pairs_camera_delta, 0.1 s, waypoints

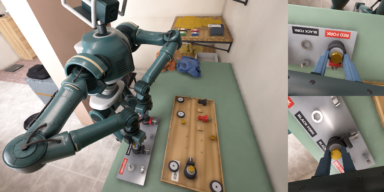R -42 233 666, 7 73 68, 82 35 -46, 24. L 6 113 790, 8 72 69, 38 -66 65, 34. Base. Camera 703, -7 -73 -68

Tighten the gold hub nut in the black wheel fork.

R: position x=+1 y=-1 z=+0 rotation rx=-0.5 ry=-4.4 rz=-4.1 grip=+9 | L: position x=+0 y=+0 z=+1 rotation rx=+0.5 ry=+4.6 rz=+4.3 grip=-21 | base forward=+0 left=+0 turn_left=+0.0
